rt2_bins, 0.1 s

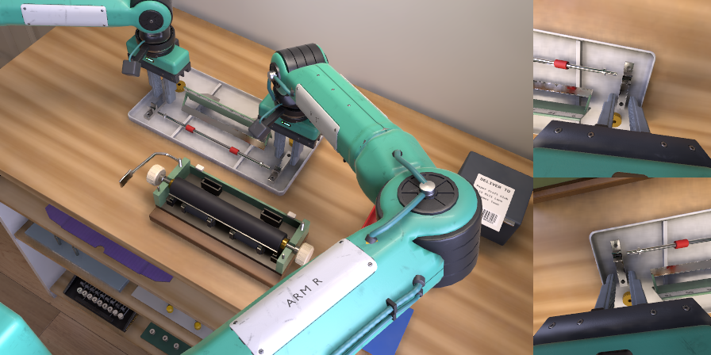R 677 -128 25, -1 0 -100, -2 100 0, 22. L 677 155 25, 0 0 -100, -1 100 0, 22. Base. Camera 102 -382 812, 52 27 -81, 51 -86 5

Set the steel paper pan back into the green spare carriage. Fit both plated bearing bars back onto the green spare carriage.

0 128 128 128 128 128 128 205 128 129 128 128 128 130 205 128 128 128
